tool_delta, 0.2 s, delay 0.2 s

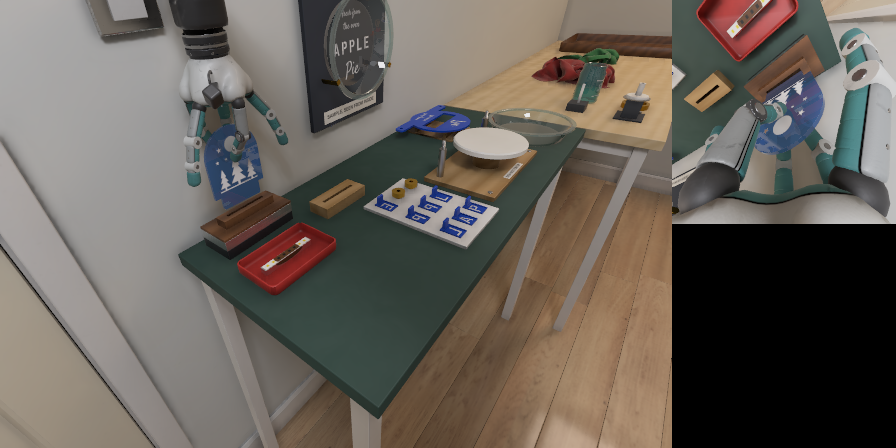R -187 232 550, -2 100 2, -77 -2 63, 2, tips 0 -8 146, 89 -30 144, 6 7 148, -5 7 148, -89 -29 145. Camera 398, -3 57 82, 100 5 0

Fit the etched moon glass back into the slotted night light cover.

R498500509500500499503t501519487i499501501m489487489r513482485l499500500
